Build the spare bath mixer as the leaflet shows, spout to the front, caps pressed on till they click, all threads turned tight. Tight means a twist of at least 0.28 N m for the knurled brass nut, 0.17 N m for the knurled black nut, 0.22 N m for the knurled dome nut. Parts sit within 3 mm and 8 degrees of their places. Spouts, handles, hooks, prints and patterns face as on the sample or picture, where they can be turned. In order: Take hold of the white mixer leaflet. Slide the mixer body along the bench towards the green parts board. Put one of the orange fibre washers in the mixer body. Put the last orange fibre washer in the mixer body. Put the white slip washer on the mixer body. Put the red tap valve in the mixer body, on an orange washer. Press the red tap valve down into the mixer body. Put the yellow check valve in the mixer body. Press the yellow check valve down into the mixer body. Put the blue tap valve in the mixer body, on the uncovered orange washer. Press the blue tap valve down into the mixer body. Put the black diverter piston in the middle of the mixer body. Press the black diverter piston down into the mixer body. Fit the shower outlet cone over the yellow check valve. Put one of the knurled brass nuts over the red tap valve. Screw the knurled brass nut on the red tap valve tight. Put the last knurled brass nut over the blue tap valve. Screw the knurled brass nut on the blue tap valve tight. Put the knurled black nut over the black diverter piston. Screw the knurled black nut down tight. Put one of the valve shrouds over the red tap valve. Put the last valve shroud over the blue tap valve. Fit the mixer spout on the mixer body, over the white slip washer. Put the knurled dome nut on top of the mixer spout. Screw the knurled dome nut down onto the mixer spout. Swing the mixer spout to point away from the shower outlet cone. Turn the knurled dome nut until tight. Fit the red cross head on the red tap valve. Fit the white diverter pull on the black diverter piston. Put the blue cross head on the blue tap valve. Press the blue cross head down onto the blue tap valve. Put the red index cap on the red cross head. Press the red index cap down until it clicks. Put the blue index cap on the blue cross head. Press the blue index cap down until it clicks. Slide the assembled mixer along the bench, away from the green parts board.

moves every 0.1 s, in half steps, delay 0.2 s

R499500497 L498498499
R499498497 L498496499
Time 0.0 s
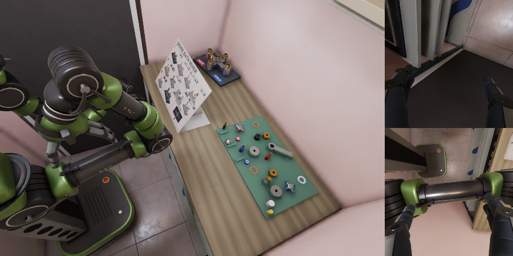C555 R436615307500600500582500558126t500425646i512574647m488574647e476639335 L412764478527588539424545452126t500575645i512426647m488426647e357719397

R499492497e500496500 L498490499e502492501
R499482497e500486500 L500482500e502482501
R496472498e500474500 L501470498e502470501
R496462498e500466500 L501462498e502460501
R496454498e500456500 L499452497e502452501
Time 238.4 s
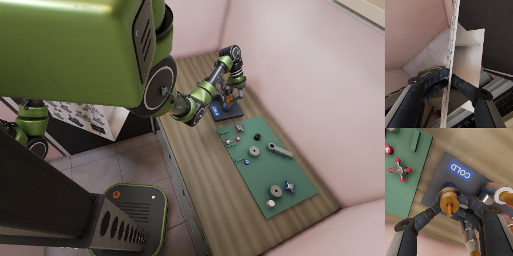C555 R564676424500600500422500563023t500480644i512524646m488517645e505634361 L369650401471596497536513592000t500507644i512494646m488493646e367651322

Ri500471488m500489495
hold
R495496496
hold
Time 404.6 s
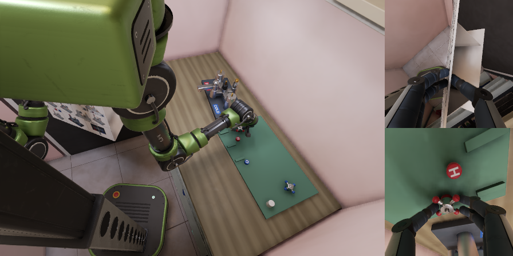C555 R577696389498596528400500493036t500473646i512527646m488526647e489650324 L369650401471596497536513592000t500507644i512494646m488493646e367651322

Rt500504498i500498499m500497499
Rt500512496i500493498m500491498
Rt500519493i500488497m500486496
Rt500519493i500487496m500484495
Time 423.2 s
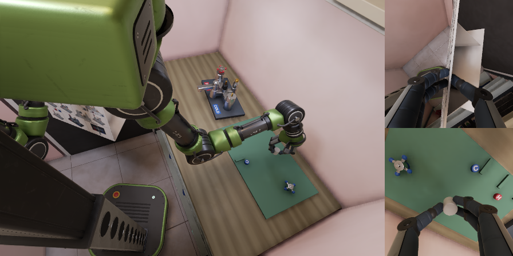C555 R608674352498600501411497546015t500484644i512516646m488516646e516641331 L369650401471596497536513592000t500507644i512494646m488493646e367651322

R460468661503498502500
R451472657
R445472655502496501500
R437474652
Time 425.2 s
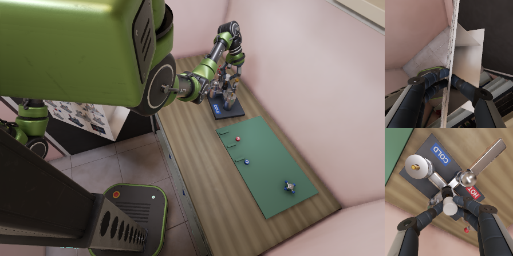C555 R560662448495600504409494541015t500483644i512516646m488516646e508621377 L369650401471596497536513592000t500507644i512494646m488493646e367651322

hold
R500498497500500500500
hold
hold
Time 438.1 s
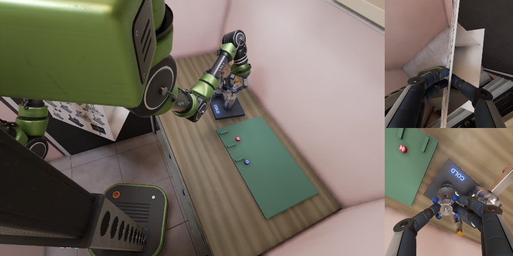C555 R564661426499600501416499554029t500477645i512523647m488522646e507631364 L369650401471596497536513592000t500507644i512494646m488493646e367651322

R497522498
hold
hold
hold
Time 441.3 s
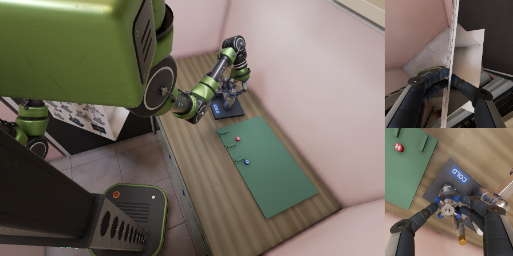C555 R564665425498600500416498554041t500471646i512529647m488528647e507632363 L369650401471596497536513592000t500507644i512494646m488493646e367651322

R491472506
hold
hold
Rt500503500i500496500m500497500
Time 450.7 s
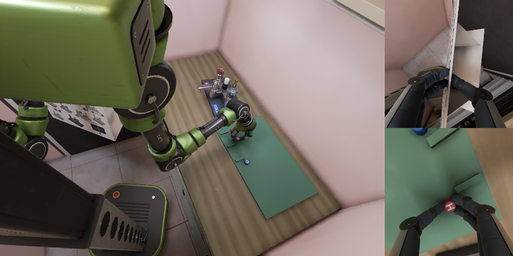C555 R575699374500600500400500503013t500485645i512514647m488516647e488650323 L369650401471596497536513592000t500507644i512494646m488493646e367651322

hold
hold
R500472500
R500440507
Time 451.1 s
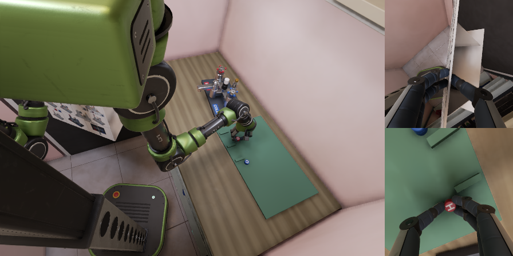C555 R575699374500600500400500503013t500485645i512514647m488516647e488650323 L369650401471596497536513592000t500507644i512494646m488493646e367651322

R505410534500502500500
R508400560
R510398586
R510400599499502502500
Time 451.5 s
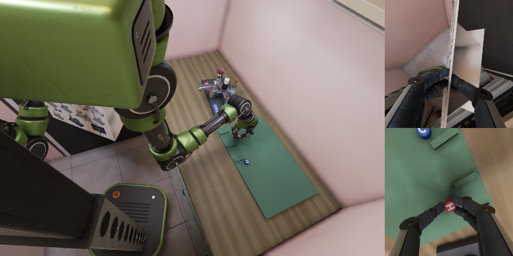C555 R575692376500600500400500504013t500485645i512514647m488516647e489650325 L369650401471596497536513592000t500507644i512494646m488493646e367651322

R507402606
R503404608
R498406609502504501500
R493412613
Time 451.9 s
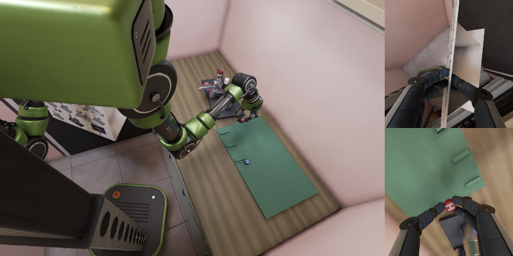C555 R577675391500600499400500505013t500485645i512514647m488516647e499646336 L369650401471596497536513592000t500507644i512494646m488493646e367651322

R486426618502504501500
R480444626 Li500524486
R474462632500502503500
R469476635
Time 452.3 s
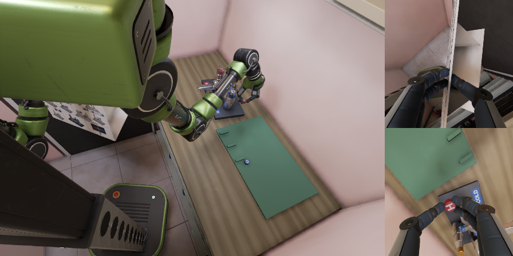C555 R576660413499600499400499507013t500485645i512514647m488516647e508636355 L369650401471596498536513592000t500507644i512494646m488493646e367651322

R462484635502504501500
R456490633
R450492631
R444496629500502500500
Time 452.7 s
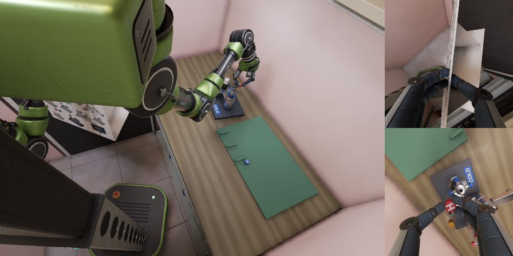C555 R572656433498600499400498508013t500485645i512514647m488516647e510629366 L369650401471596497536513592000t500507644i512494646m488493646e367651322

R438498628500504500500
R437502622
R444508602
R454512578502502501500
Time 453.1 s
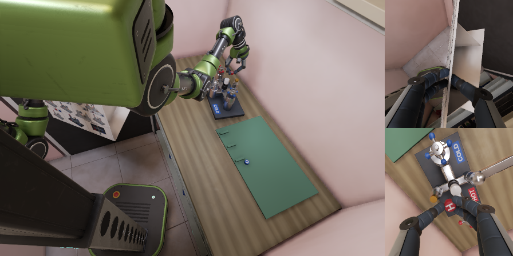C555 R563656455498600499401498510013t500485645i512514647m488516647e509616381 L369650401471596498536513592000t500507644i512494646m488493646e367651322

R470510542
R484504518
hold
hold
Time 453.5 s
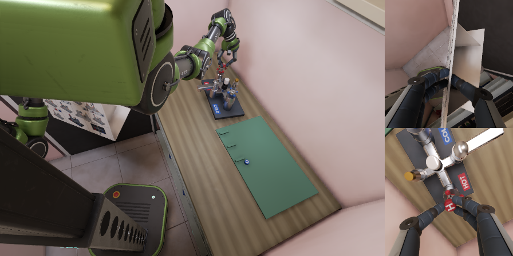C555 R555658470497600499401497511013t500485645i512514647m488516647e507603392 L369650401471596497536513592000t500507644i512494646m488493646e367651322

hold
hold
hold
hold
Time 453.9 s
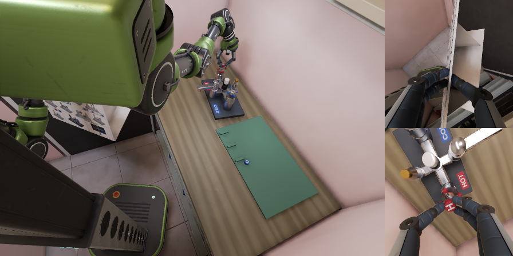C555 R555658471497600499401497511013t500485645i512514647m488516647e507602392 L369650401471596497536513592000t500507644i512494646m488493646e367651322

R499498494
hold
hold
R498496496
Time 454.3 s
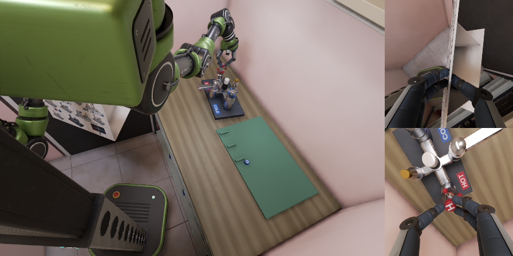C555 R555658471497600499401497511013t500485645i512514647m488516647e507602392 L369650401471596497536513592000t500507644i512494646m488493646e367651322

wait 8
R497502498501504498500
R496508499501508498500
R496516499501508498500t500510496m500490496
R497518498
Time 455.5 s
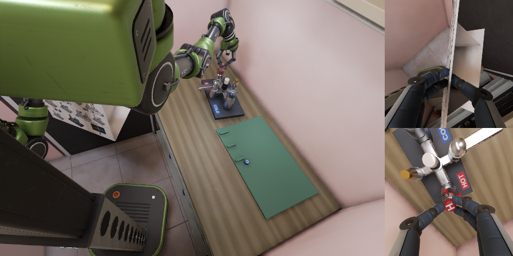C555 R555658471497600500401497512013t500485645i512514647m488516647e507602392 L369650401471596497536513592000t500507644i512494646m488493646e367651322

R498514496
hold
hold
R498500496
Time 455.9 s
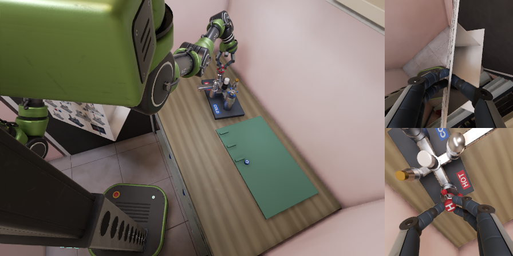C555 R554661471498600500401498515013t500484645i512514647m488515646e507602392 L369650401471596497536513592000t500507644i512494646m488493646e367651322

hold
hold
R498506496502502501500t500518492i500485494m500486494
R498510496t500527486i500478490m500478490
R498516496t500529484i500476489m500477489
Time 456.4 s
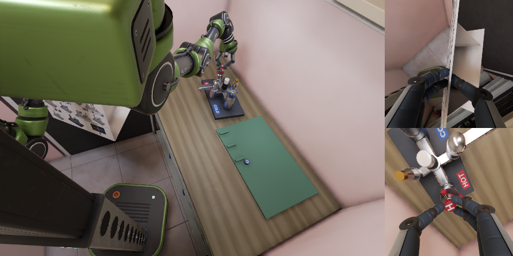C555 R554662471498600500401498515012t500485645i512514647m488515646e507601393 L369650401471596497536513592000t500507644i512494646m488493646e367651322

R498520496t500528485
hold
Rt500527486m500476489
hold
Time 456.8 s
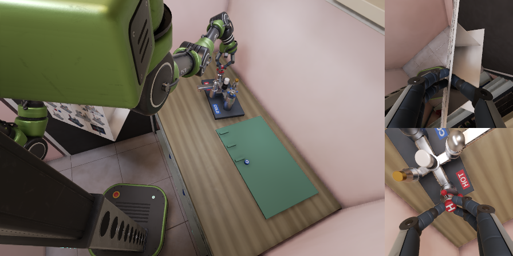C555 R554662471497600501401497516011t500486644i512514646m488515646e507601393 L369650401471596498536513592000t500507644i512494646m488493646e367651322

hold
R500520497
R498524496
R498526496t500528485m500477490
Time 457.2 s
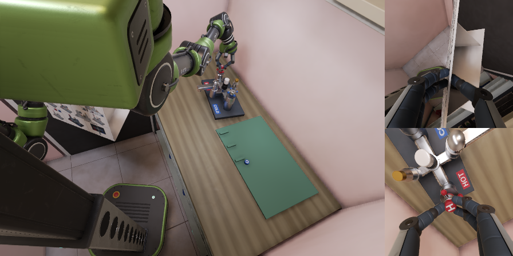C555 R554662471497600501401497516011t500486644i512514646m488515646e507600393 L369650401471596498536513592000t500507644i512494646m488493646e367651322

R498530496
hold
hold
hold
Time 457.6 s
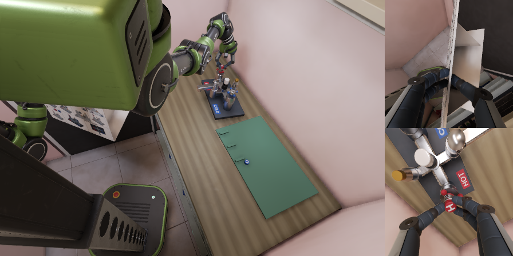C555 R554662471498600502401497516011t500486644i512514646m488515646e507599393 L369650400471596498536513592000t500507644i512494646m488493646e367651322

R498516496t500521490i500481493m500483493
R498504496500500500500t500508497i500493498m500494498
R498500496t500499500i500501500m500501500
Rt500498500i500502500m500502500
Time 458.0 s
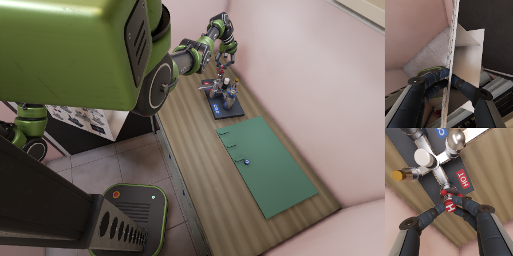C555 R554662471497600501401497516011t500486644i512514647m488515646e508599394 L369650401471596498536513592000t500507644i512494646m488493646e367651322

Rt500497500i500503500m500503500
Rt500497500i500504500m500504500
Rt500494500i500506499m500505500
Rt500495501i500505500m500503500
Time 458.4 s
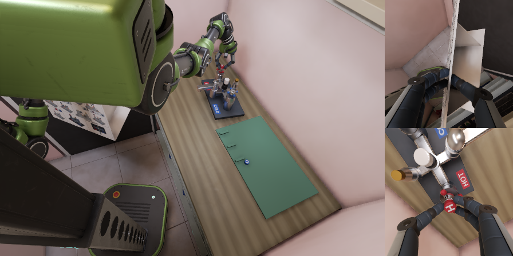C555 R554663471497600501401497516018t500482644i512517647m488518646e507602393 L369650401471596497536513592000t500507644i512494646m488493646e367651322

Rt500497501i500503500
R500494497
R500478497500500497500
R497460498
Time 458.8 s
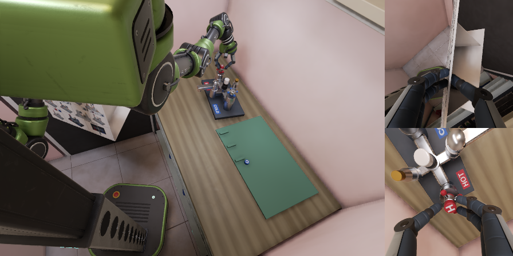C555 R554663471497600501401497516027t500477645i512522646m488521646e507602392 L369650401471596497536513592000t500507644i512494646m488493646e367651322

R488456499498500496500
R478464499t500497500i500503500m500504500
R481478499
R487488498
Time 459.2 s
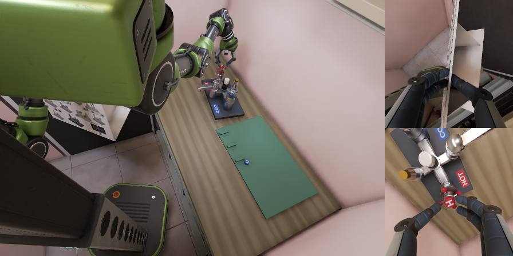C555 R554658471499600501401499516028t500477645i512522646m488522646e506602392 L369650401471596497536513592000t500507644i512494646m488493646e367651322

hold
hold
hold
R486496499501500498500t500504500i500496500m500496500
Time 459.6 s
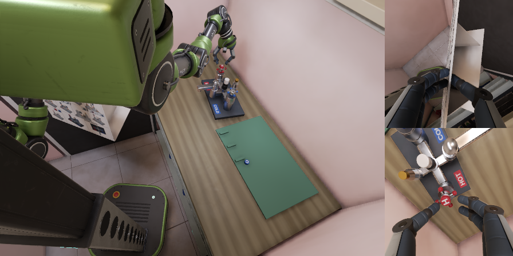C555 R552656472499600500401499516034t500474645i512525646m488525646e505603393 L369650401471596497536513592000t500507644i512494646m488493646e367651322

R474494501500500497500t500505500i500495500
R474496501m500496500
R486502499t500501500i500499500m500500501
R494510498t500507498i500495499m500495499
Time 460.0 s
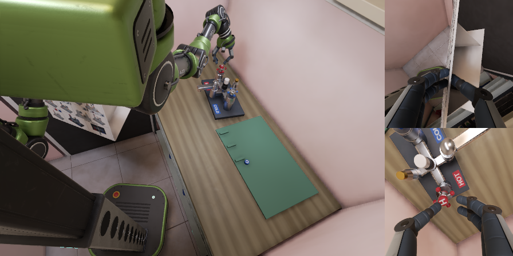C555 R550656472500600500401500516027t500478645i512521646m488522646e504603392 L369650401471596497536513592000t500507644i512494646m488493646e367651322

R498518496t500501500i500498500m500497500
R500520497t500506499i500495499m500495499
R500522497t500498501i500501500m500501500
R500522497i500501501m500500501
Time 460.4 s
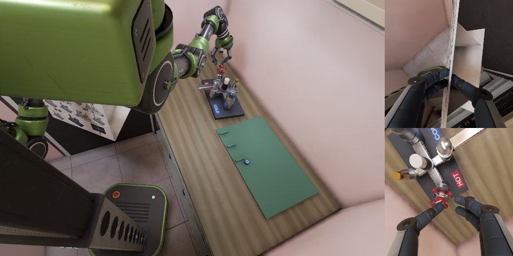C555 R549658472501600500401501516020t500482645i512518646m488519646e503603393 L369650401471596497536513592000t500507644i512494646m488493646e367651322

R499522494i500502501
R501522496t500495502
hold
Rt500493503
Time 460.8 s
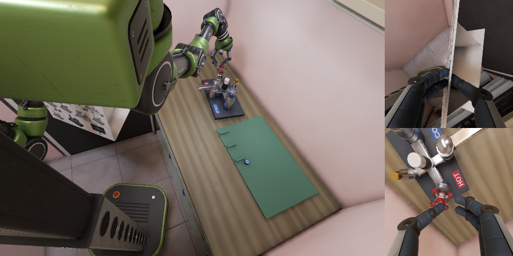C555 R549659472501600500401501516018t500484644i512519647m488519647e503603393 L369650401471596498536513592000t500507644i512494646m488493646e367651322

Rt500492503
hold
Rt500491504
Rt500490504
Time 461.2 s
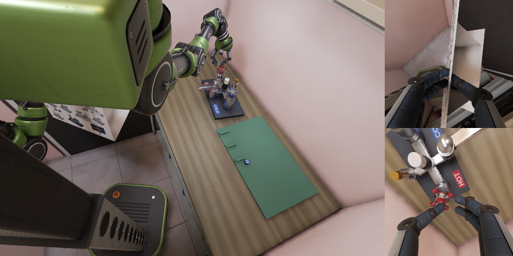C555 R549659472502600500401502516018t500484644i512519647m488518647e503602393 L369650401471596498536513592000t500507644i512494646m488493646e367651322

Rt500489505
R501524496
R502528494t500489504
R502532494t500489504
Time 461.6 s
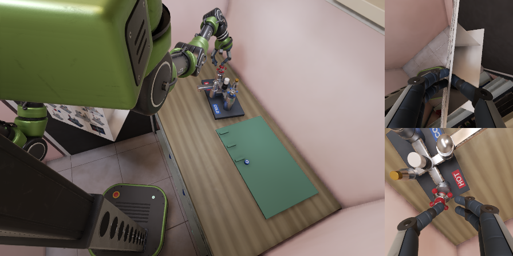C555 R549659472502600500401502516019t500483645i512519647m488518647e503602393 L368650401471596498536513592000t500507644i512494646m488493646e367651322

Rt500488504
R499532494
Rt500487504
R501530496
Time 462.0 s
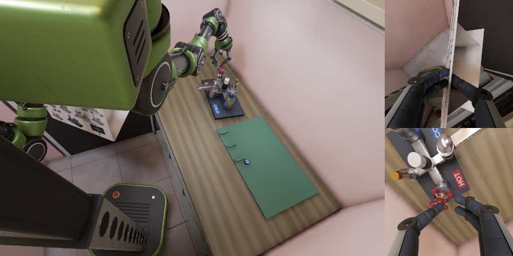C555 R549659472503600500401502516020t500482645i512519647m488518647e503602394 L368650401472596498536513592000t500507644i512494646m488493646e367651322

hold
hold
Rt500488503 L504496501
R502524494e504498495 L504488501e500492503
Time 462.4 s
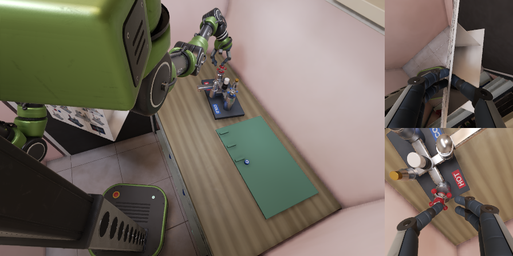C555 R549659472503600500401503516021t500481645i512519647m488518647e503602394 L368650401472596498536513592000t500507644i512494646m488493646e367651322

R502510494e504486495 L504476501e500480503
R504490495e504470495 L504458501e500462503
R504468495e504458495 L506444499e501452506
R505446494t500493502e502450497 L502432497e502446511
